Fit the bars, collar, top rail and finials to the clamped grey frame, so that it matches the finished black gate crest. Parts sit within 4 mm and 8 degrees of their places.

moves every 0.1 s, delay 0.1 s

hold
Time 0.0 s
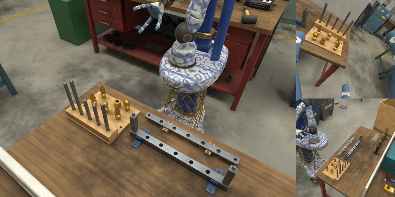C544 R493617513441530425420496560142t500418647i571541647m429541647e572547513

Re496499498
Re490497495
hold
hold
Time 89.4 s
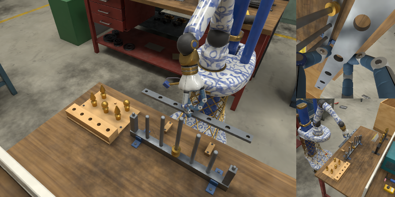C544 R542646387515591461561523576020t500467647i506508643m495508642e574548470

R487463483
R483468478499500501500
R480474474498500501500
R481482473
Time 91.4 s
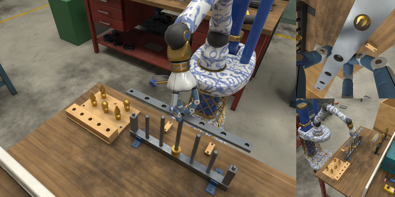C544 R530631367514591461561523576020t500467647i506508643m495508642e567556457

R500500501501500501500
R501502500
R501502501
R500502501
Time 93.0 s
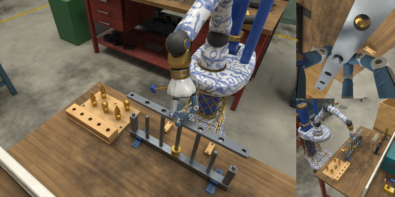C544 R530637367513592463561522576020t500467647i506508643m495508642e566557455

R500512501499500500500
R501512502
R500512502499500501500
R500514501499500501500
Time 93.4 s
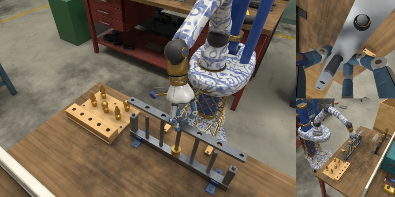C544 R530644367514592464561521576020t500467647i506508643m495508642e565559453

R500514501499500501500
R500513502498500501500
R500512502
R501512502499500501500
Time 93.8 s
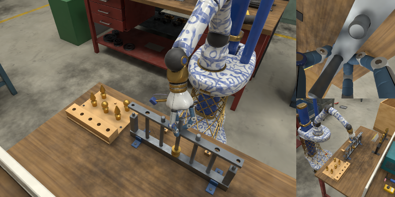C544 R530651367513592462561523576020t500467647i506508643m495508642e564560452

R501511501
R500506501
hold
R500496501
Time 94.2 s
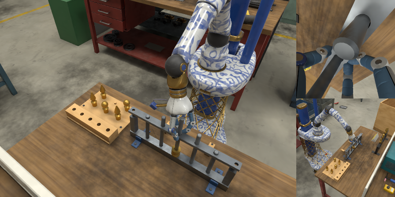C544 R530657367512592462561523576020t500467647i506508643m495508642e563561451

hold
hold
R500497501
R500498501
R500500501500500499500
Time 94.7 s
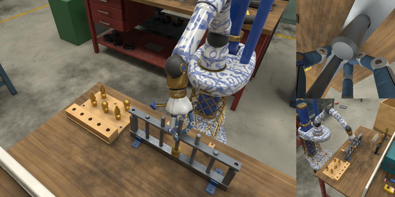C544 R530657367512592462561523576020t500467647i506508643m495508642e563561451

R500501501
R500501501
R500501501
R500501501
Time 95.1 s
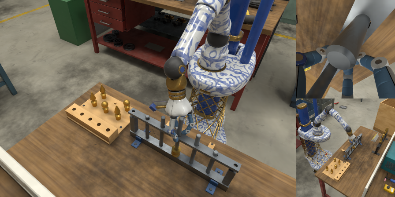C544 R530659367513592462561522576020t500467647i506508643m495508642e562562450

R500501501
R501501502
R500501501
R500501501
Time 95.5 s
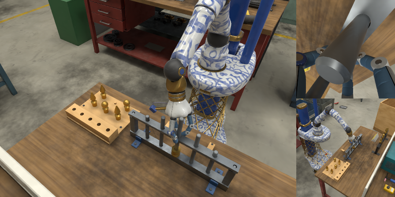C544 R530661367513592462561523576020t500467647i506508643m495508642e562563449

R500501501
hold
hold
hold
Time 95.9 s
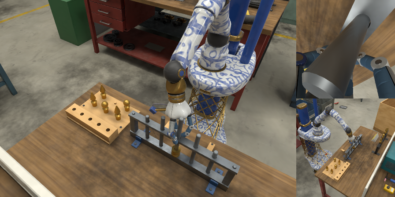C544 R530663367513592462561522576020t500467647i506508643m495508642e561563449

R500498501499500501500
R500500501
hold
hold
Rt500505498i499497497m499499499
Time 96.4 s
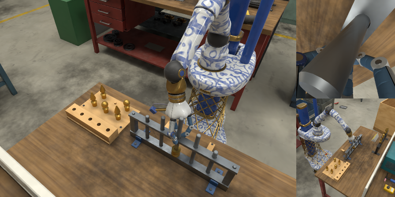C544 R530663367512592462561523576019t500466647i506508642m495508642e561563449

R500499501t500478499i508505499m492505499
Rt500477499m492505499
R500499501t500477498i508504498m491505499
R500503500t500497500i509504502m492503503
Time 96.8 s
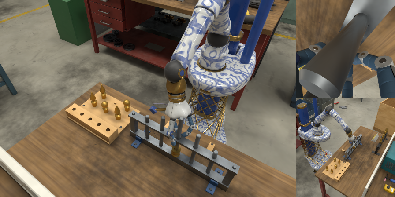C544 R530663367512591462561524576038t500450647i511511641m490511641e561563449

Rt500507501i506500504m494500505
Rt500510501i502498504m498497504
Rt500507500i500497503m500497502
Ri499498502m500498501
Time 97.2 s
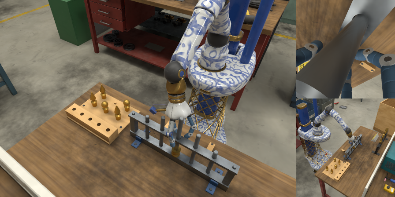C544 R530663367512591462561524576048t500450647i519513644m482513645e561563449

Rm500499501
hold
hold
R500486500t500503500i510505500m490505500
R500472500t500508500
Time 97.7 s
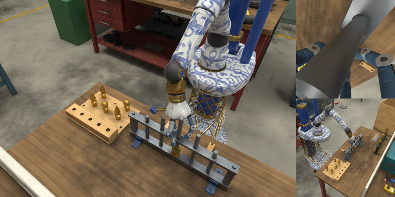C544 R530663367512592462561524576044t500453646i518511646m482511646e561563449

R501461500t500512500
R500455500t500508500m497502500
R500452500t500504499i492496497m508496497
R499454500t500501500i501501500m499501500
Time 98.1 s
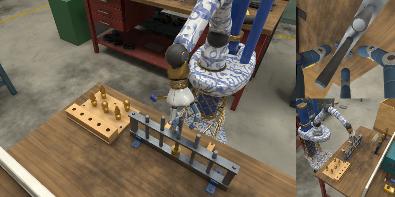C544 R530645367512591461561524576050t500464646i527516646m473516646e565558454

R496461502501499501500t500503500i498499500m502499500
R492472507501499503500t500510498i492495497m508495497
R484484515501499504500t500502500i503502501m497501501
R477493523502499505500t500499501i505503502
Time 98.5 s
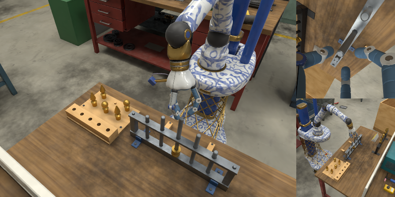C544 R527630370510592462559525577036t500470645i521512644m479512644e568555458

R470498531503498506500m493504502
R466501536503498507500
R465503538502498508500
R465506539502498509500
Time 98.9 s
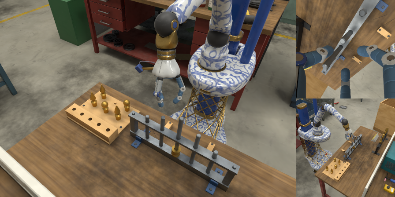C544 R513629384501594466555528579048t500467647i527516647m472516646e567553463

R466508539503498509500
R467510539504499509500
R468513539503498510500
R470516539503498511500
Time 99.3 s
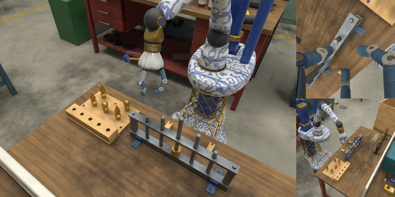C544 R498633401489595469548532582049t500467647i528516647m472516646e566551468

R472520539504498512500
R474523538504498512500
R476526537504497513500e495499508
R477528537505497514500e494500507
